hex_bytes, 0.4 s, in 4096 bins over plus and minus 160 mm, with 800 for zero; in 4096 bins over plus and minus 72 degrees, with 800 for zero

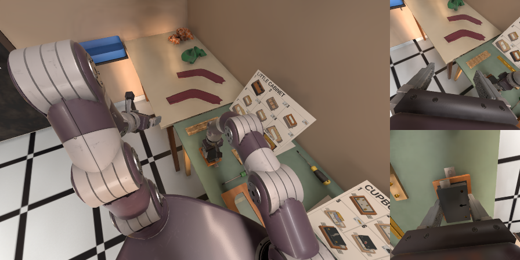R 87 822 450, -1 100 -1, -91 -1 -42, 60. L -201 550 473, 17 66 73, 96 5 -27, 94. Base. Camera 861, 0 81 59, 100 0 0

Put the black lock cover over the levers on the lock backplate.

8057F77E8800800800793800800800800800800000800800800
